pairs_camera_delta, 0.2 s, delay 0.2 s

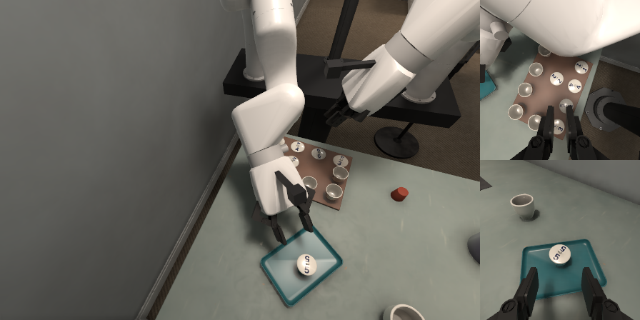R 113 144 469, 36 93 -2, -92 35 -18, 55. L 224 -105 504, -42 50 76, 5 -82 57, 15. Camera 560, -7 -56 -82

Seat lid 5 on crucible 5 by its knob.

R: position x=-11 y=-32 z=-15 rotation rx=+0.4 ry=-0.1 rz=-0.1
